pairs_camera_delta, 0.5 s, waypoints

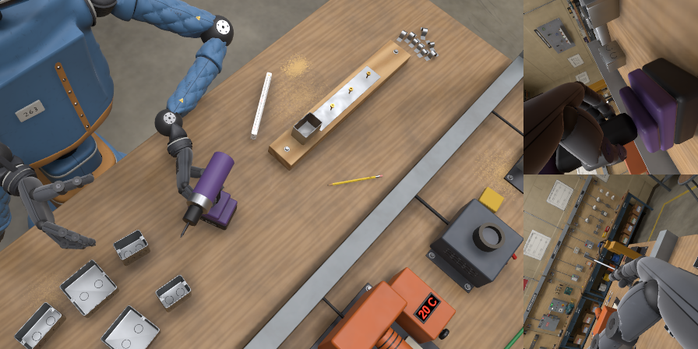R -334 67 927, 100 -1 1, 1 98 -19, 96, tips 17 -13 122, 29 106 124, 6 107 125, -18 107 121. L -126 54 1271, 84 51 16, 41 -81 42, 34, tips 17 -19 124, 26 -69 125, 6 -70 124, -15 -70 121. Camera 1295, 10 -42 -90

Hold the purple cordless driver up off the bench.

R: position x=+0 y=+0 z=+0 rotation rx=+0.0 ry=+0.0 rz=+0.0 | L: position x=+6 y=-21 z=-45 rotation rx=-0.9 ry=-3.6 rz=+0.7 grip=-15 thumb thumb_x=+5 thumb_y=-42 thumb_z=-16 index index_x=-2 index_y=+25 index_z=-9 middle middle_x=+0 middle_y=+15 middle_z=-5 ring ring_x=+1 ring_y=+7 ring_z=-2
